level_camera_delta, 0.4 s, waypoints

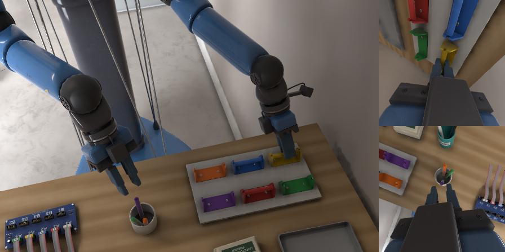R -140 720 369, 32 85 -42, -72 -7 -69, 24. L 238 793 495, 32 85 -41, -19 48 85, 9. Camera 833, -1 81 59, 100 1 0

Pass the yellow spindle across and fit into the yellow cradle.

R500500500 L500501500500500500515
